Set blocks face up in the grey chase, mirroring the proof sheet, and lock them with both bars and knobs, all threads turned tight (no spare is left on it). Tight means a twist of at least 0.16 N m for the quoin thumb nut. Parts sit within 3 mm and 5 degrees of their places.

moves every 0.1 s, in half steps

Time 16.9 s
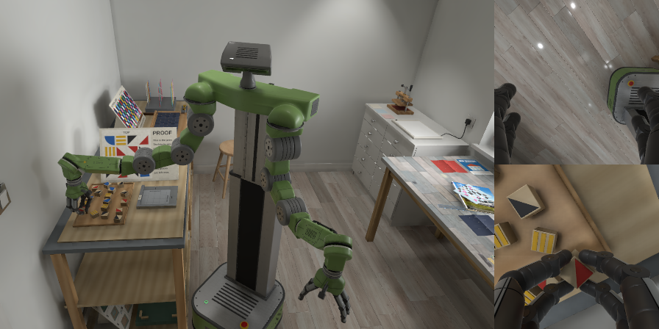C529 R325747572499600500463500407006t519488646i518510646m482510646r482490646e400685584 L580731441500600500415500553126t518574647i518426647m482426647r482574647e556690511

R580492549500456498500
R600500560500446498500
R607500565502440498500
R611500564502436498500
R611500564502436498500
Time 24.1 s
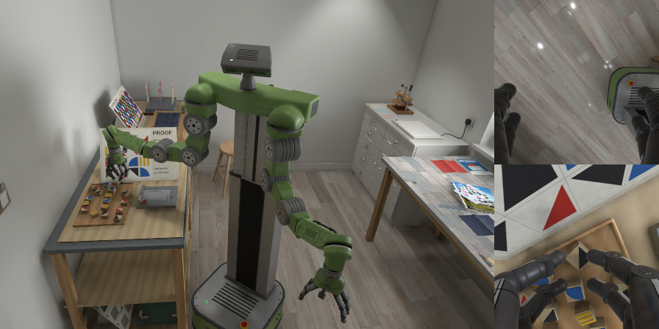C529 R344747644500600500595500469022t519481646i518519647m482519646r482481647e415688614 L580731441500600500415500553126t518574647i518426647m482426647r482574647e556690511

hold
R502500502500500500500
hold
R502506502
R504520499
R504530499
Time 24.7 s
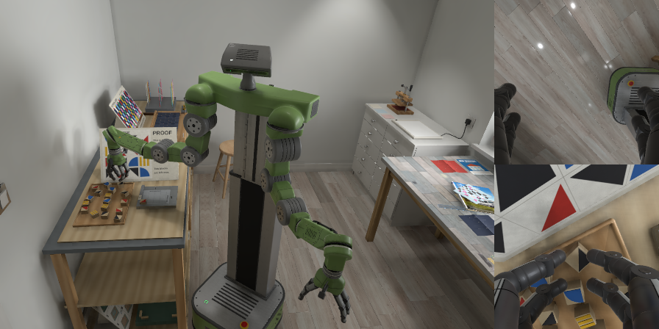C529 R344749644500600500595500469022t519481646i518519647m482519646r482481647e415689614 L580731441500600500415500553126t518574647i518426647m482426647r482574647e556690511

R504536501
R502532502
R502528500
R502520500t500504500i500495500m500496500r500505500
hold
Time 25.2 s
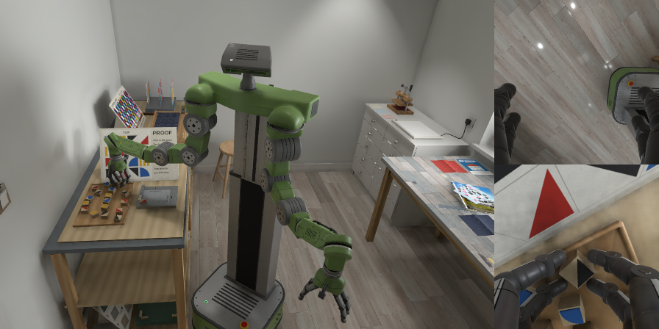C529 R344757644500600500595500469020t519482646i518518647m482518646r482482647e415692614 L580731441500600500415500553126t518574647i518426647m482426647r482574647e556690511

R502500502t500504500i500495500m500496500r500505500
Rt500504500i500495500m500496500r500505500
Rt500504500i500495500m500496500r500505500
Rt500504501i500495500m500496501r500506500
Rt500499500i500499499m500499500r500502499
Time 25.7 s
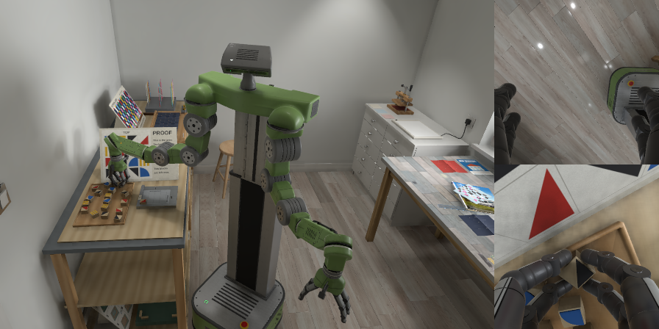C529 R344757644500600500595500469008t519488647i518512647m482513647r482488648e415692614 L580731441500600500415500553126t518574647i518426647m482426647r482574647e556690511

Rt499503498i500493497m500494497r500507497
Rt499507496i500487494m500488494r500512494
Rt500510496i500485493m500485493r500516493
R502486500m500487495r500514494
R502464500
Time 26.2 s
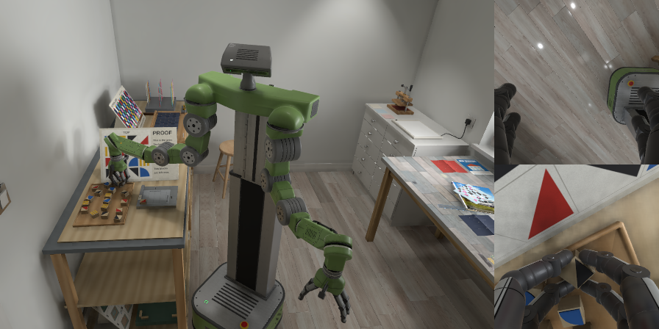C529 R344756644500600500595500469006t519489646i518510646m482510645r482490646e415692614 L580731441500600500415500553126t518574647i518426647m482426647r482574647e556690511

R506450499500496500500m500489495
R514450496500492500500
R532464483500480500500
R560484467500464500500
R584496453500448498500
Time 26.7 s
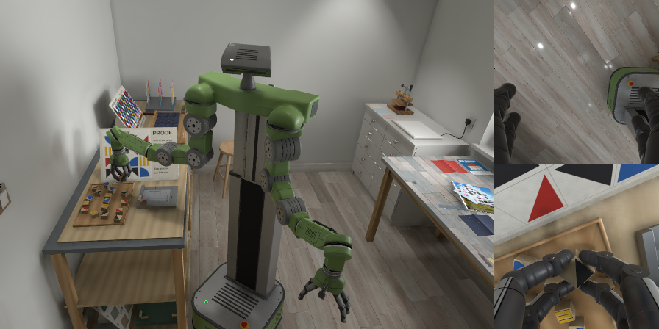C529 R351747640499600500599501484006t519489646i518510646m482510645r482490646e423691610 L580731441500600500415500553126t518574647i518426647m482426647r482574647e556690511

R597500443500438498500
R604500440500434498500
R606502438500432498500
R606502440497432496500t499509496m500491496e605504458
R606502440497432496500
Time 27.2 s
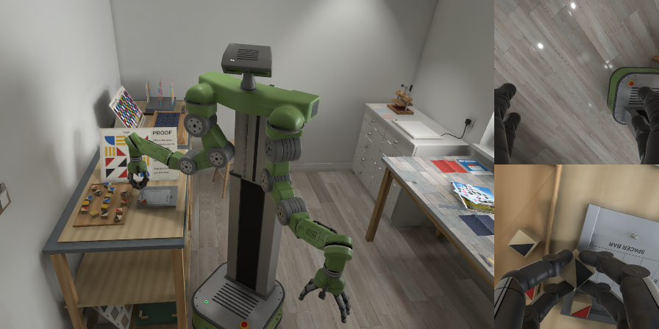C529 R379746624499600501590501543006t519489646i518510646m482510645r482490646e451694598 L580731441500600500415500553126t518574647i518426647m482426647r482574647e556690511

R597502443499438496500
R582502453500446498500
R561502465498460498500
R537502478497476496500
R519502491499486496500
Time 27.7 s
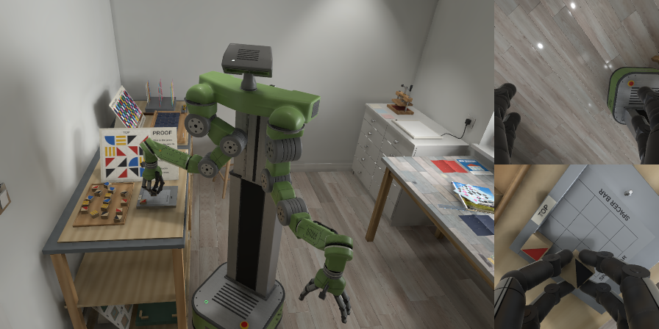C529 R399746612499600500564500577005t519489646i518510646m482510645r482491646e472691592 L580731441500600500415500553126t518574647i518426647m482426647r482574647e556690511

R506502499500494498500
hold
hold
hold
R500520502
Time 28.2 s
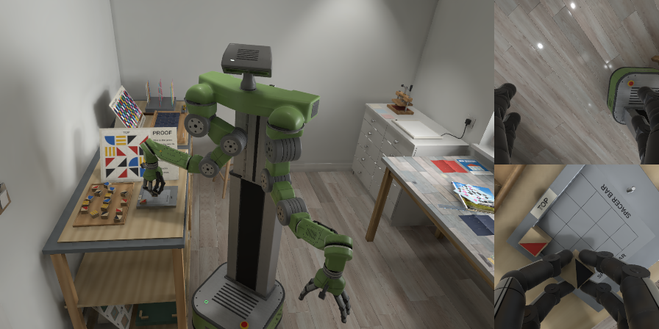C529 R399747612500600500562500579005t519489646i518510646m482510645r482491646e473690592 L580731441500600500415500553126t518574647i518426647m482426647r482574647e556690511

R498540502
R498544502
R498538502t499507497i500489496m500492498r500509496
R500522500t500502499i500496499m500497499r500503499
R500506502t500499500i500501500m500501500r500499500
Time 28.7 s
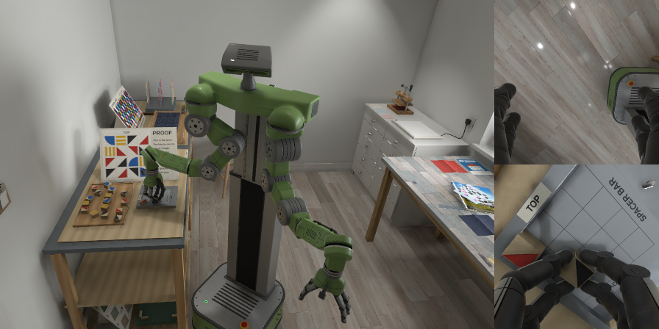C529 R399756612501600500562499579006t519489646i518511647m482511646r482490646e473694592 L580731441500600500415500553126t518574647i518426647m482426647r482574647e556690511

Rt500499500r500499500
Rt500498500i500502500m500502500r500499500
Rt500498500m500502500r500498500
Rt500497500i500502500m500503500
Ri500502499r500498499
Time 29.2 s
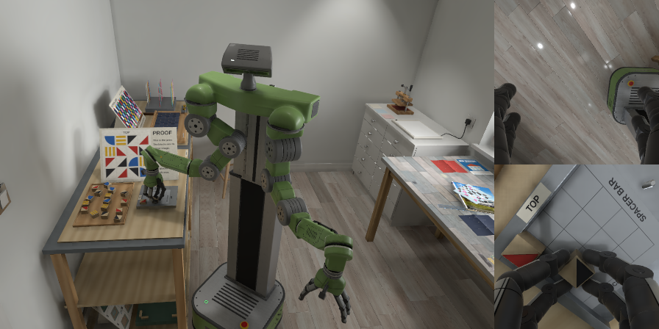C529 R399756612500600500562500579013t519486646i518514647m482514646r482487647e473694592 L580731441500600500415500553126t518574647i518426647m482426647r482574647e556690511

Rt500499500m500500499
Rm500499500
R500500502498500502500i500501500m500500501r500497500
R501498504487500510500t499499500m500502501
R503496506475500520500i500501501r500498501
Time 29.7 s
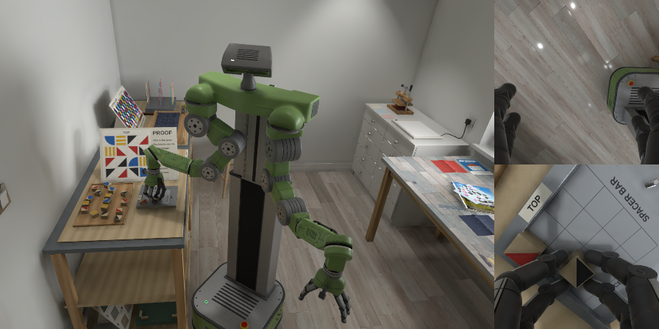C529 R399756612495600494561508578016t519484646i518516646m482515646r482484646e474695591 L580731441500600500415500553126t518574647i518426647m482426647r482574647e556690511

R505492509469500525500
R505492509469500525500m500501500
R505494507471500522500
R503498504475500520500
R491500495484500513500t500499501
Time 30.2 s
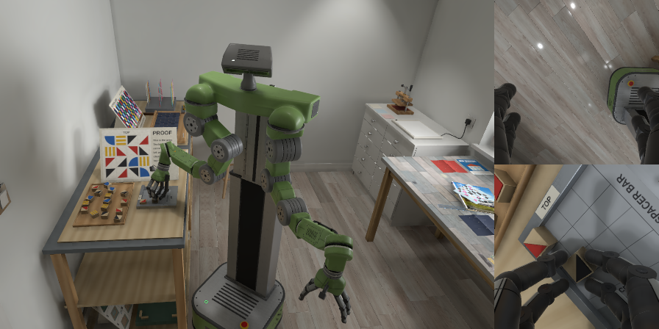C529 R400754612475591468556540572017t518484646i518517647m482516646r482483647e475695584 L580731441500600500415500553126t518574647i518426647m482426647r482574647e556690511

R482500487
R479500481
R479500479
R479500479
R481500483
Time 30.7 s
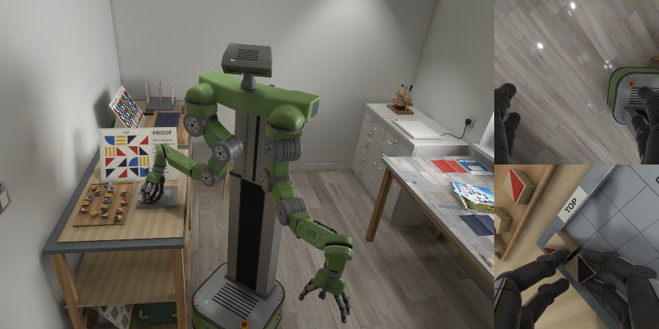C529 R394754606475591468556541572018t518483647i518517647m482516646r482483647e475699586 L580731441500600500415500553126t518574647i518426647m482426647r482574647e556690511

R488498490
hold
hold
hold
R503490508
R506480511t500498500i500502500m500502501r500498500
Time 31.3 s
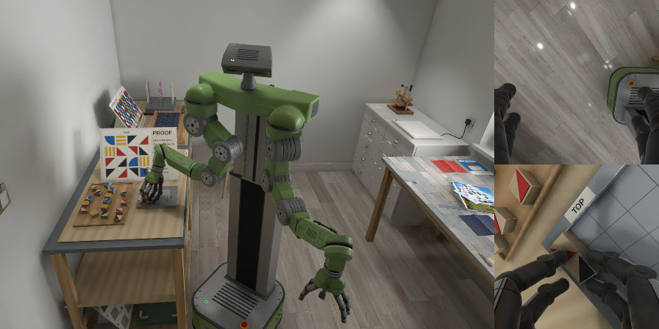C529 R393753606474591467556542572019t518483647i518517647m482517646r482483647e475700586 L580731441500600500415500553126t518574647i518426647m482426647r482574647e556690511

R494472503502500498500
R474470488505500495500m500502500
R445480468511502490500
R420494451514504486500
R402498442518504483500
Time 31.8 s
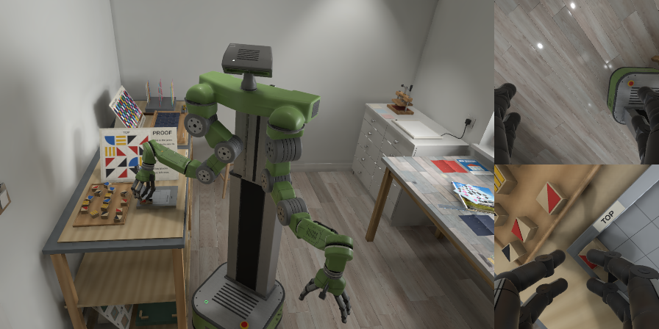C529 R383748600480595475560532574022t518481647i518519647m482519647r482481647e467700593 L580731441500600500415500553126t518574647i518426647m482426647r482574647e556690511

R393496435520504483500
R391494433522504483500
R393494435520504485500
R404496441518504487500
R420496449517502489500
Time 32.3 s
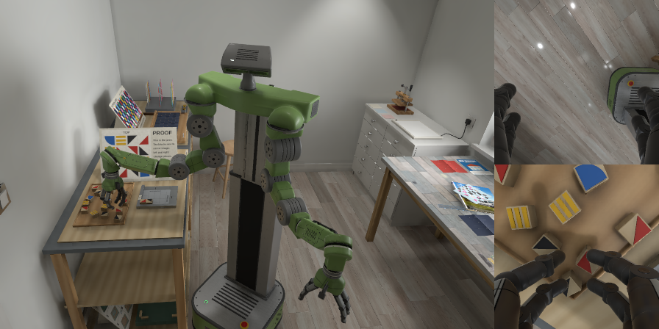C529 R355747583496600494566507575023t518481647i518519647m482519647r482481647e434696593 L580731441500600500415500553126t518574647i518426647m482426647r482574647e556690511

R446496465511502492500
R471496482506502497500
R487498496
hold
R502498502
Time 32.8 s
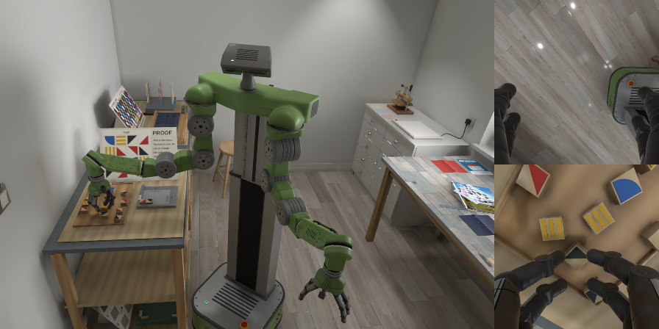C529 R347747577500600500566500575023t518481647i518519647m482519647r482481647e423692589 L580731441500600500415500553126t518574647i518426647m482426647r482574647e556690511

hold
hold
hold
R500514502
R501528504
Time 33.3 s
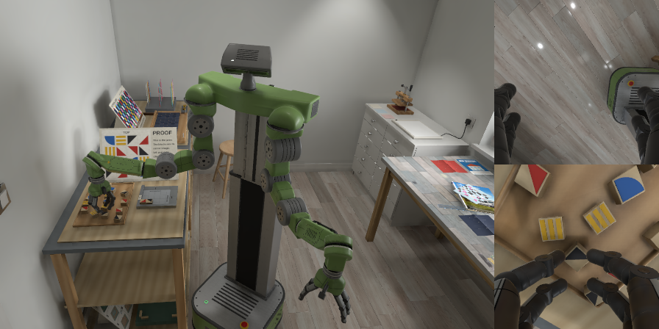C529 R347749577500600500566500575023t518481647i518519647m482519647r482481647e423693589 L580731441500600500415500553126t518574647i518426647m482426647r482574647e556690511

R499534504
R499534504
R500532502
R502526502t500504500i500496500m500497500r500503500
R502514502t500506500i500494500m500495500r500506500
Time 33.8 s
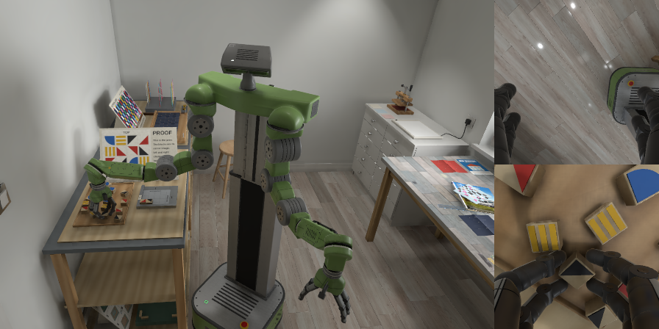C529 R347757578500600500566500575019t518483647i518517647m482518647r482483647e423696589 L580731441500600500415500553126t518574647i518426647m482426647r482574647e556690511

Rt500506500i500494500
Rt500506500i500494500m500495500r500506500
Rt500506500i500494500m500495500r500506500
Rt500504500i500496500m500495500r500501500
Rt500504498i500493497m500495498r500506497
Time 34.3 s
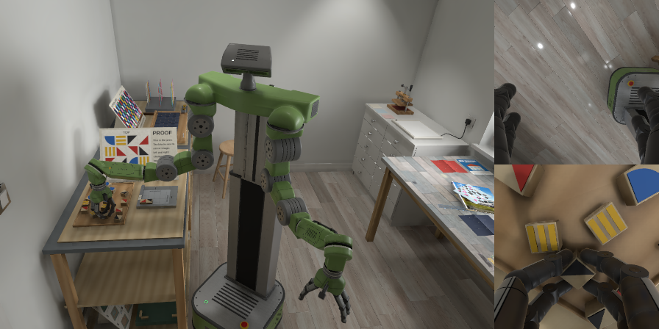C529 R347757578500600500566500575007t518489648i518512648m482513647r482487648e423697589 L580731441500600500415500553126t518574647i518426647m482426647r482574647e556690511

Rt500507496i500488494m500489495r500512494
R500496502t500511494i500484491m500485492r500517492
R500476502t500510495i500486493
R502456502m500486494
R507450507t499508496
